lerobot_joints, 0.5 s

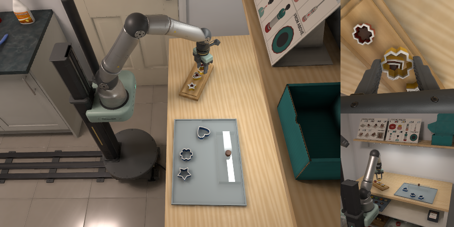R joints 7 28 28 102 -16 54 -8, 531 125 975, 0 0 -100, 58 -81 0, 46. Torso joints 511. Camera 445 -937 2087, -6 57 -82, 100 1 -7
{"j1.pos": 7.4, "j2.pos": 28.1, "j3.pos": 28.2, "j4.pos": 101.9, "j5.pos": -16.2, "j6.pos": 54.0, "j7.pos": -7.9, "grip.pos": 42, "t1.pos": 511.3}

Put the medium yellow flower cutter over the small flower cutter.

{"j1.pos": 0.2, "j2.pos": 31.8, "j3.pos": 28.4, "j4.pos": 97.4, "j5.pos": -17.3, "j6.pos": 55.6, "j7.pos": -2.4, "grip.pos": 33, "t1.pos": 511.3}
